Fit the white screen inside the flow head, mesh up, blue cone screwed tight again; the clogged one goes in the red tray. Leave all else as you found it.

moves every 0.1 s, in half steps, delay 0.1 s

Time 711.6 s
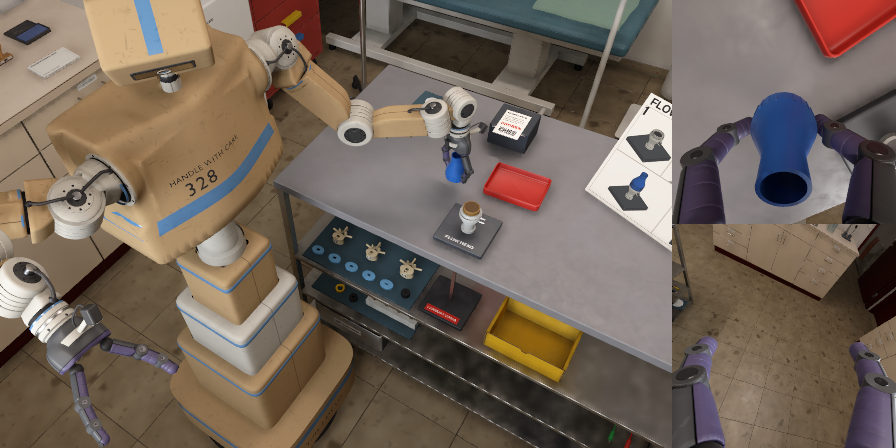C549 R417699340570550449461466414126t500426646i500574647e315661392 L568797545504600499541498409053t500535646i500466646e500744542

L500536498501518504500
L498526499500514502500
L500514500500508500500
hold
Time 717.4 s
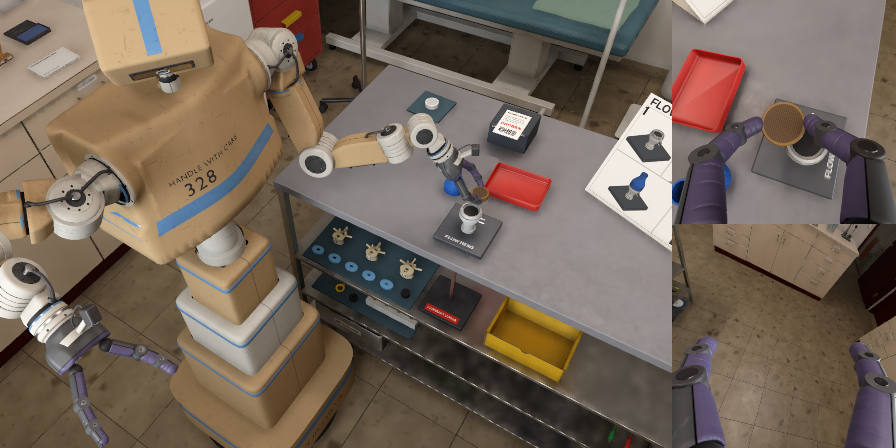C549 R417699340570550449461466414126t500426646i500574647e315661392 L578777511563576484476500403037t500526646i500473646e478755526

L578524584500480490500
L579526586499480488500
L576530582499482488500
L570534574500484490500
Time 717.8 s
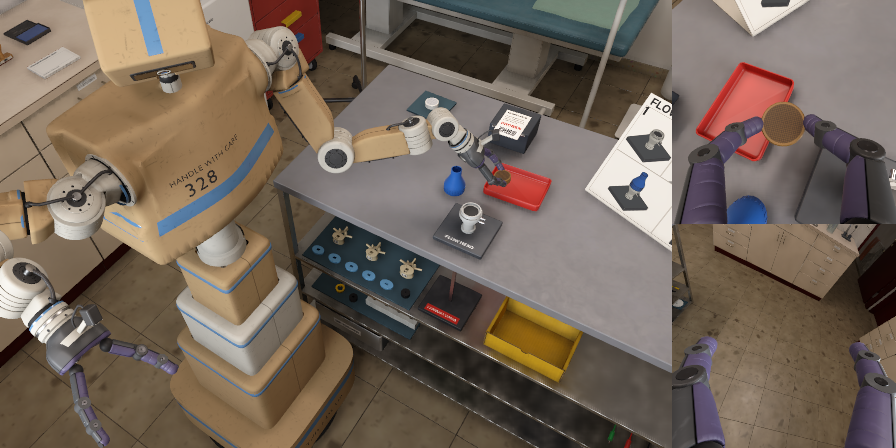C549 R417699340570550449461466414126t500426646i500574647e315661392 L596782529570571493491499400037t500526646i500473646e488750526

L547536550501490494500
L521534528501496496500
L505520511
hold
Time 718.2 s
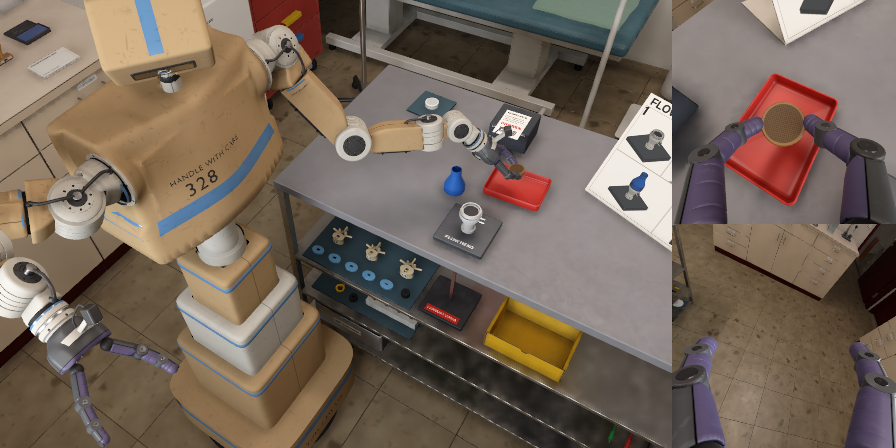C549 R417699340570550449461466414126t500426646i500574647e315661392 L607790540574567499499499400037t500526646i500473646e496746530

hold
hold
L499508502499498506500
L494520501501498512500
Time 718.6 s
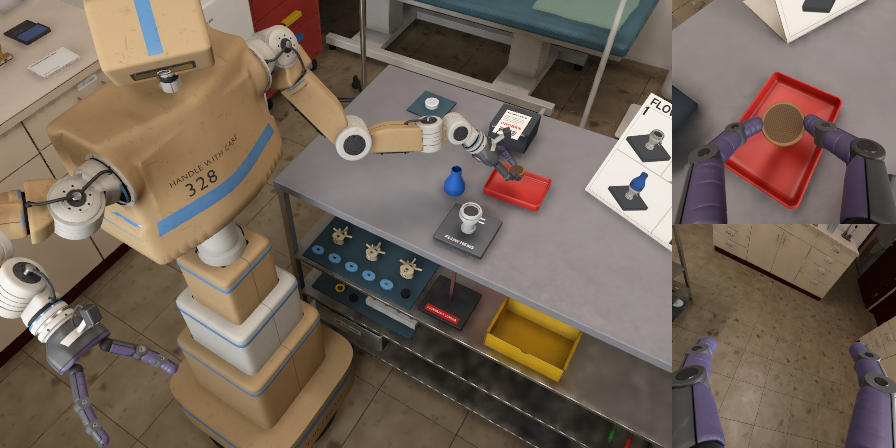C549 R417699340570550449461466414126t500426646i500574647e315661392 L607791540574567499499500400037t500526646i500473646e496746530

L492532502500500516500
L492538502500500518500
L493536504501500514500
L494534501500500508500
